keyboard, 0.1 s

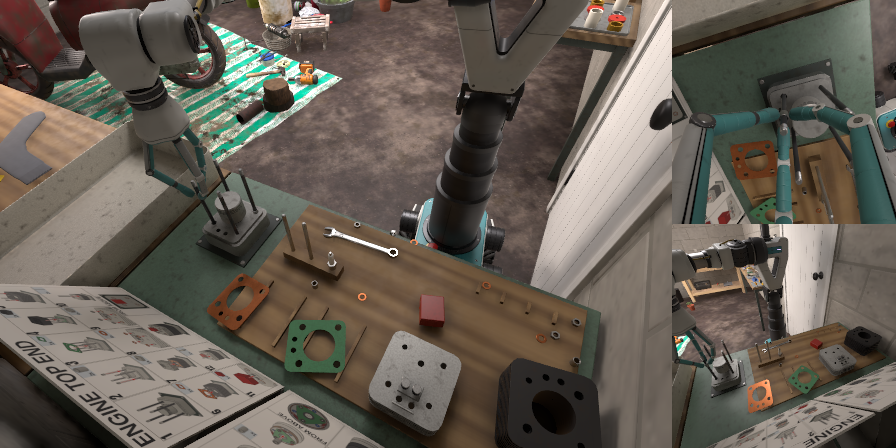R -312 510 509, 0 100 0, 96 0 27, 14, tips 0 -13 199, 12 7 199, -12 6 199. Base. Camera 662, -6 78 62, 100 7 0

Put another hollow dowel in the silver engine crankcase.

> z2
